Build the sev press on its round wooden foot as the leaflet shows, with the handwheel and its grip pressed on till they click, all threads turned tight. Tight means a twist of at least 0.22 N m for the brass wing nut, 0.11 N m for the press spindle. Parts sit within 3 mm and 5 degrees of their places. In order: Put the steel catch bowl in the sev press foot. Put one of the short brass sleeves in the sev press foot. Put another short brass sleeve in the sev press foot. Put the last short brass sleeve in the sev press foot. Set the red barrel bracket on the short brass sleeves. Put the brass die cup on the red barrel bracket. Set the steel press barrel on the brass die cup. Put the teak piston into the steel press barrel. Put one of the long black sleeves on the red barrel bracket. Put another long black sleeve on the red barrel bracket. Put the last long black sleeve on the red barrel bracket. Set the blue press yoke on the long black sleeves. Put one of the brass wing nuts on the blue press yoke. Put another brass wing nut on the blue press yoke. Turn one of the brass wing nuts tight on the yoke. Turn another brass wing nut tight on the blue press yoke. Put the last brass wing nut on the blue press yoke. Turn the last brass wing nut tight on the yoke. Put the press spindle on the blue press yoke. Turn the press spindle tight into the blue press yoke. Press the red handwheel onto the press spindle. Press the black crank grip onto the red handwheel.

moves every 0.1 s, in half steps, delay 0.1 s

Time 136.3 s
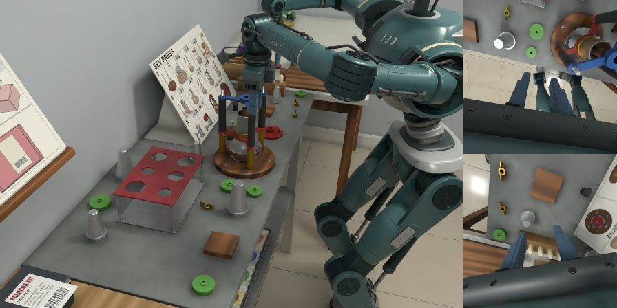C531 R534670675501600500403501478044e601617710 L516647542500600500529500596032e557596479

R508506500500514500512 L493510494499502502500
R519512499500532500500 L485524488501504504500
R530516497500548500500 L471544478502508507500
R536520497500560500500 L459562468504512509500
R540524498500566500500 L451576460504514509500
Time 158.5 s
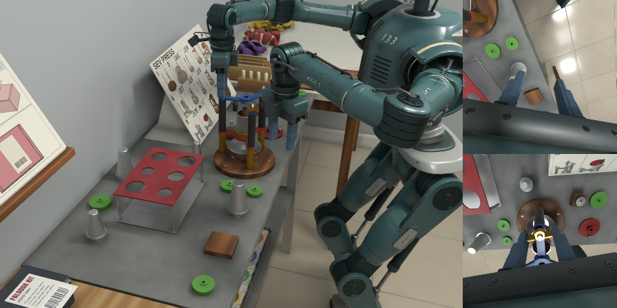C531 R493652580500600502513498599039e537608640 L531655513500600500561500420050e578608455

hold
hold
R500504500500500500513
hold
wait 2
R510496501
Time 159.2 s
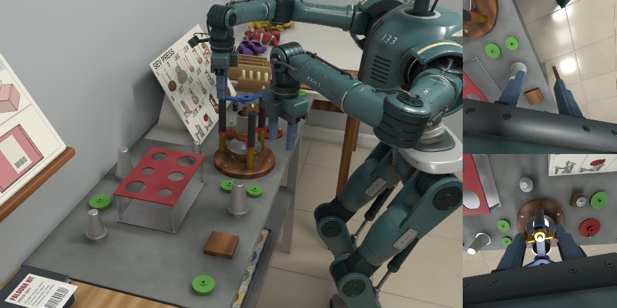C531 R493653580500600502513498599052e537608640 L531655513500600500561499420050e578608455

R527488499
R537484508e506486531
R534488528
R516494533
R495496517498500499500
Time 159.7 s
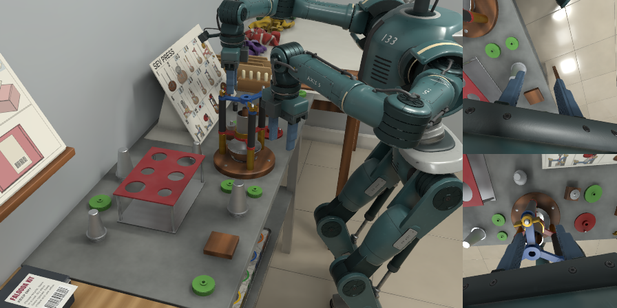C531 R500650584500600502514498599052e538607647 L531655513500600500561500420050e578608455

R478498498500498500500
R465500484500494500500
R457502489500490500500
R449502505500490500500
R458500526500492500500
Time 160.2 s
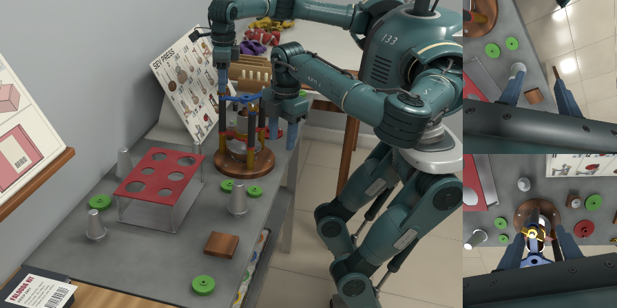C531 R493650584500600501508499600052e537607644 L531655513500600500561500420050e578608455

R478500544499492502500
R504500547499490502500
R527500538502490501500
R543500518502490501500
R549500496500490500500e505498526
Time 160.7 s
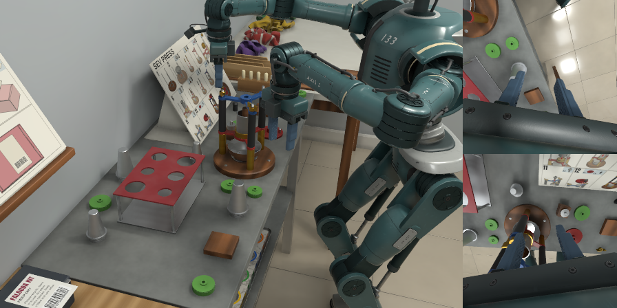C531 R492650593500600501499499600052e538608650 L531655513500600500561500420050e578608455

R540500475501490498500e501496502
R518500457500492500500e495496474
R494500451500490500500e491494454
R471500459499490498500
R454500479498490499500
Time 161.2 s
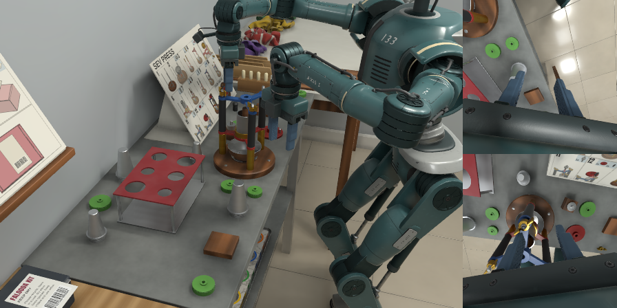C531 R497650585500600502490498600051e538607648 L531655513500600500561499420050e578608455

R445502498499490502500
R453502521500492500500
R475502541500492500500
R500500548499490502500
R524500542499490502500
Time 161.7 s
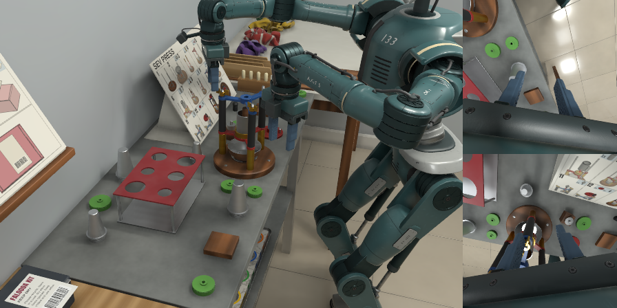C531 R487650588500600501481499598052e537607642 L531655513500600500561500420050e578608455

R541500523500492500500
R549500503502492499500
R541500480500490500500e502496509
R521500458500490500500e495494478
R498500452501490498500e491494454
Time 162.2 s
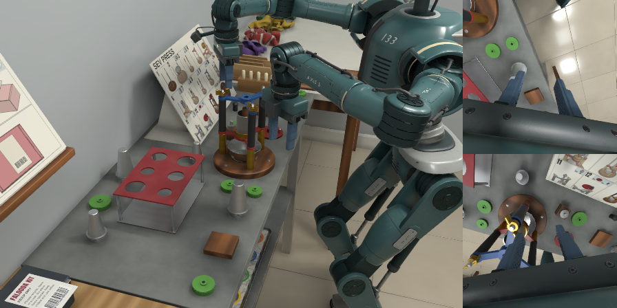C531 R496650590500600501473499596051e539608652 L531655513500600500561499420050e578608455

R474500456501488498500
R456500472498490499500
R446500492498492501500
R453502514499492502500
R471502538500490500500
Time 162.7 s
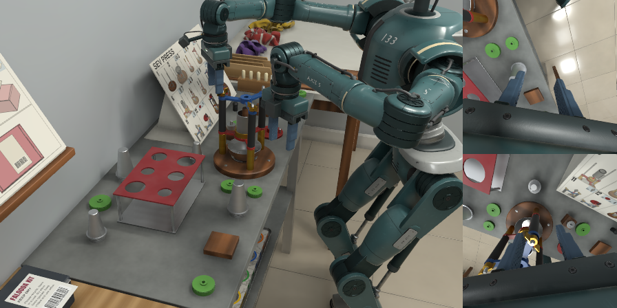C531 R487650583500600501464499593052e537607639 L531655513500600500561500420050e578608455

R495500548500490500500
R519500546501492502500
R536500528501492502500
R547500508500490500500
R543500485501490498500e504498516
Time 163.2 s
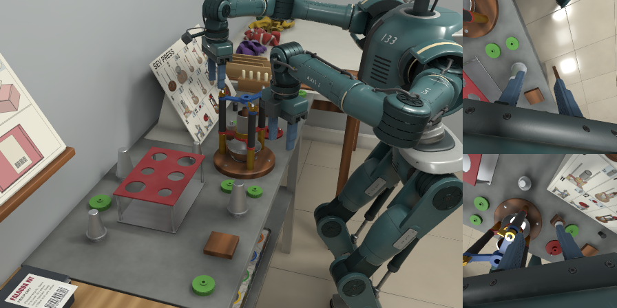C531 R490651592500600501456499590052e538608648 L531655513500600500561500420050e578608455

R525500461501490498500e497494481
R503500449500490500500e493492457
R481500454500490500500
R461500467500490500500
R446500484498490499500
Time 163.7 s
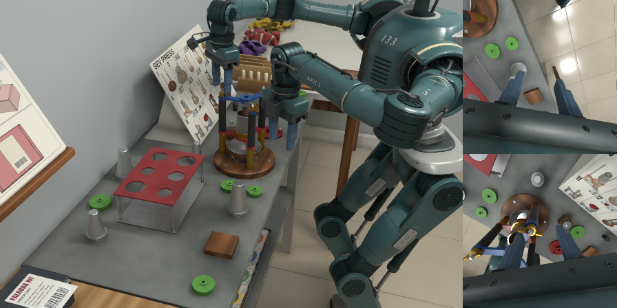C531 R492651583500600502448498585052e537607643 L531655513500600500561500420050e578608455

R450502508498492499500
R470502535500492500500
R492500547499490502500
R512500547499492502500
R533502533502492501500
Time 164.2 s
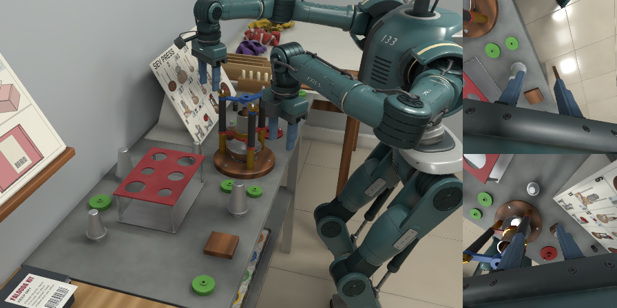C531 R485651588500600500440500580052e537608640 L531655513500600500561500420050e578608455

R547500517502490501500
R542500490500490500500
R524500465500490500500
R511500459501492498500e496490470
R505500474e497494481
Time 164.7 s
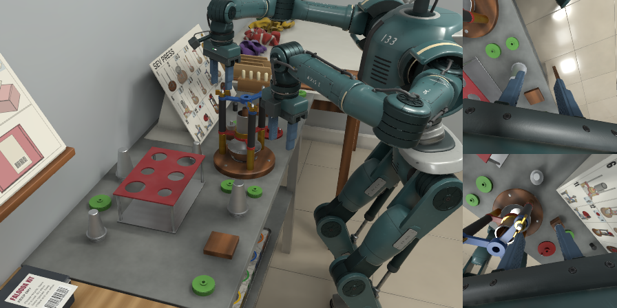C531 R493651587500600501433499575051e538609648 L531655513500600500561499420050e578608455

R506502485e500502494
R517506484e499500496
R514510479e498504491
R494512478e497506479
R486512484
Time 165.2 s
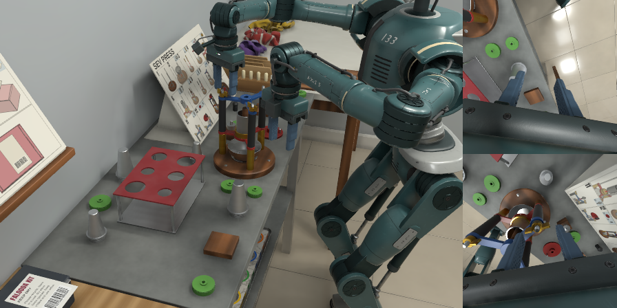C531 R495652582500600501433499574052e537608644 L531655513500600500561500420050e578608455

R491506494
hold
R500500500
hold
R500500500500496500500
R500500500500490500500
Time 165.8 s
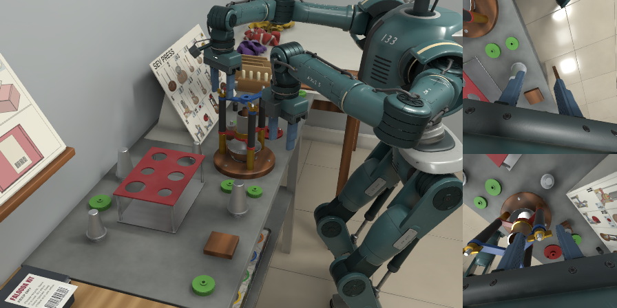C531 R494654580500600501433499574052e537609641 L531655513500600500561500420050e578608455

R500498500500490500479
hold
hold
hold
hold
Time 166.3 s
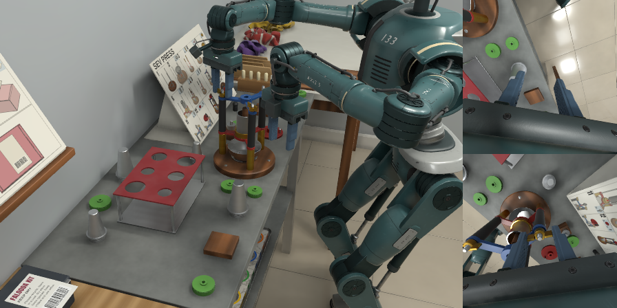C531 R494653580500600501429499570039e537609641 L531655513500600500561500420050e578608455

hold
R500500500500518500500
R500500500500550500490
R500500500500570500500
R500500500500576500500
R500500500500580500500e500494500
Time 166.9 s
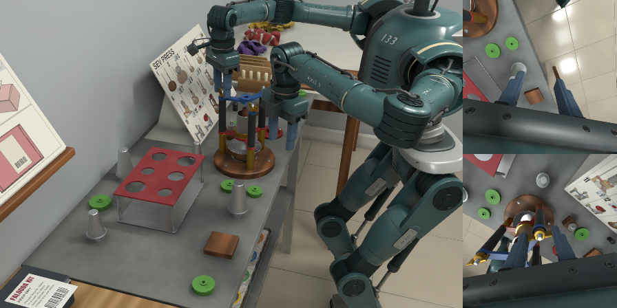C531 R494653580500600501454499589039e537609641 L531655513500600500561500420050e578608455

R500500500500582500500
R498500499500580500500
R498500499500582500500
R500500500500562500500
R502500501500528500500
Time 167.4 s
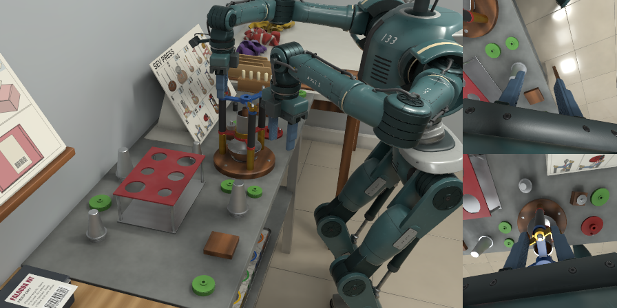C531 R493653580500600501527499596036e537609641 L531655513500600500561500420050e578608455

hold
hold
R501500496500498500500
hold
hold
R500500500500500500500
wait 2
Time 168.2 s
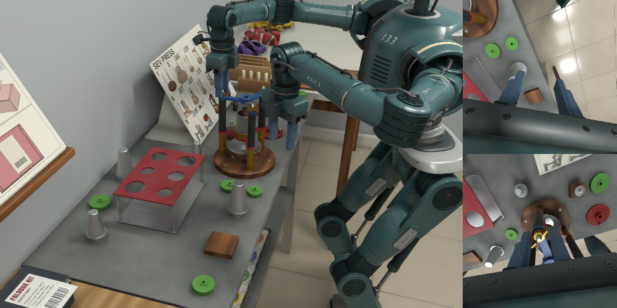C531 R493653581500600502540498591030e537609641 L531655513500600500561499420050e578608455

hold
hold
R501500498500498500520
hold
hold
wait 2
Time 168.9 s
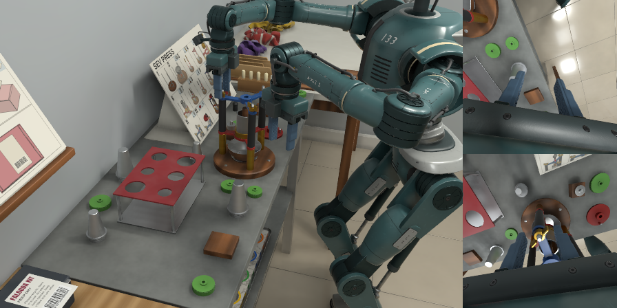C531 R493653580500600502540498592049e537609641 L531655513500600500561500420050e578608455

hold
R500500500500486500500
R500500500500452500500
R501502498500424500500
R501502498498414499500
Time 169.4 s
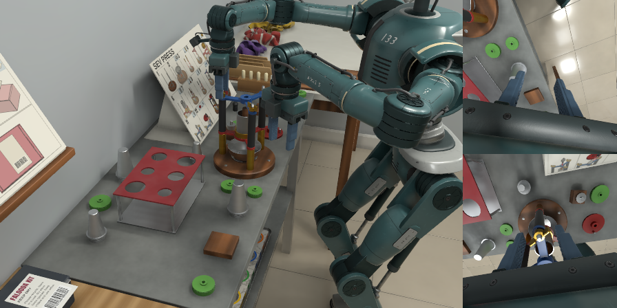C531 R493653580500600502516498599049e537609641 L531655513500600500561500420050e578608455

R501502496498426499481
R501500498500460500500
hold
hold
R500498500500506500500
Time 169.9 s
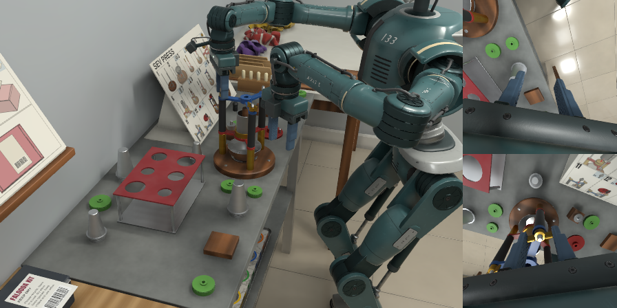C531 R493654580500600501474499597039e537610641 L531655513500600500561499420050e578608455

R500498500500524500500e501492502
R500498500500540500500
R501498498500546500500
R501500498500540500500
R501500498500524500500
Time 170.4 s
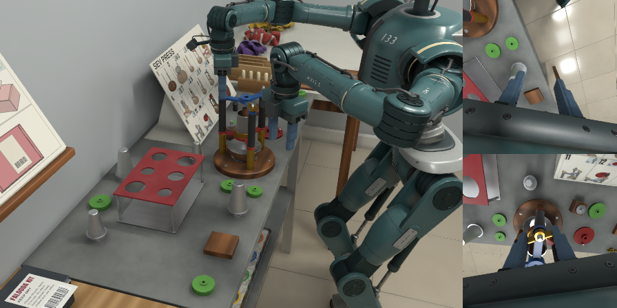C531 R493654580500600501500499600039e537609641 L531655513500600500561499420050e578608455

hold
R501500498500502500490
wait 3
R501500498500500500510
R501500498500500500508
hold
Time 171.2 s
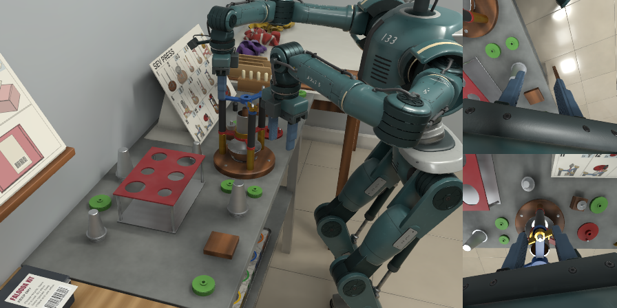C531 R493654580500600501506499600046e537610641 L531655513500600500561500420050e578608455

hold
R499500502500492500500
R500500500500468500500
R500500500500458500500
R500500500500474500500
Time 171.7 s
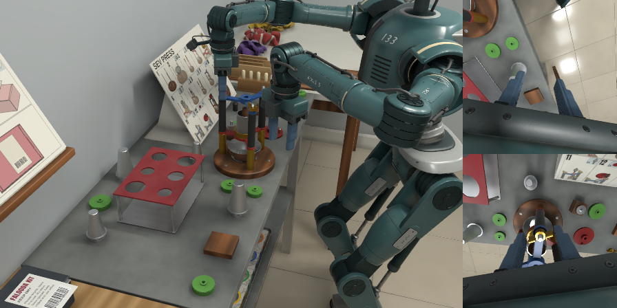C531 R493654580500600501491499600046e537610641 L531655513500600500561500420050e578608455

hold
hold
R500500500500500500485
hold
hold
hold
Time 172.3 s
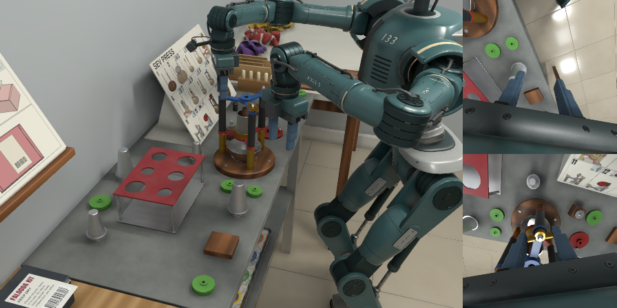C531 R493654580500600501484499599039e537610641 L531655513500600500561500420050e578608455

R501500498500506500500
R501500498500520500500
R501500498498528499490
hold
hold
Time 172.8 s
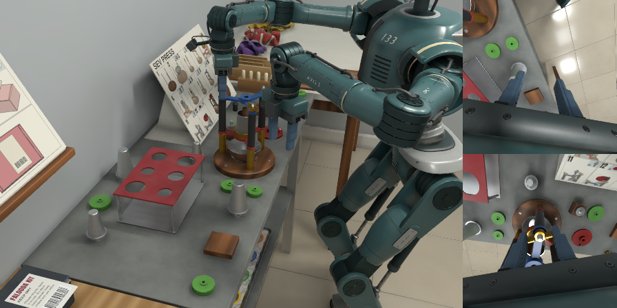C531 R493654580500600501494499600039e537610641 L531655513500600500561499420050e578608455

R501500498500506500500
hold
hold
R502500499500504500511
hold
hold
